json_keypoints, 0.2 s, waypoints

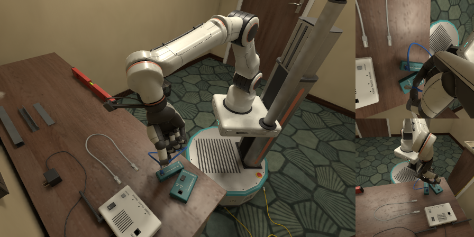R 468 508 905, -26 71 -66, -16 -70 -69, 0, tips 25 50 154, 26 79 157, 9 64 89, -14 61 80, -31 59 73. Camera 480 824 1402, -7 -73 -68, -100 3 7
{"arm": {"points": [498.4, 423.4, 984.4, 469.4, 515.3, 912.2, 466.1, 501.2, 898.4], "thumb": [24.7, 50.3, 154.3], "index": [26.0, 79.1, 157.0], "middle": [9.4, 64.2, 89.2], "ring": [-14.2, 60.8, 79.9], "little": [-31.3, 59.3, 72.6]}}

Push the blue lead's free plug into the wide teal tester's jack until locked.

{"arm": {"points": [497.1, 429.2, 986.9, 471.7, 521.2, 913.5, 465.4, 506.9, 900.6], "thumb": [25.6, 55.5, 152.1], "index": [26.9, 73.8, 154.2], "middle": [9.4, 64.1, 89.6], "ring": [-14.4, 61.1, 80.2], "little": [-30.5, 58.8, 73.3]}}
